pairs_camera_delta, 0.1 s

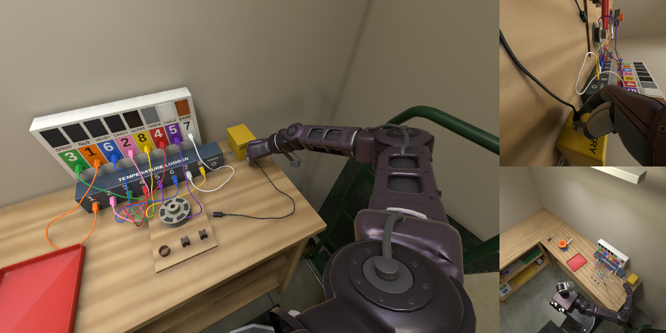R 7 -37 743, -27 5 96, -92 28 -27, 1, tips 14 30 104, 16 50 105, 6 38 53, -8 36 47, -18 35 43. Base. Head -37 46. Camera 551, 0 -69 -72

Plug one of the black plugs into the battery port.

position x=-3 y=-3 z=+4 grip=-1 thumb thumb_x=+3 thumb_y=+17 thumb_z=-7 index index_x=+1 index_y=-18 index_z=-8 middle middle_x=+0 middle_y=+0 middle_z=+0 ring ring_x=+0 ring_y=+0 ring_z=+0 little little_x=+0 little_y=-1 little_z=+1 | base forward=+0 left=+0 turn_left=+0.0
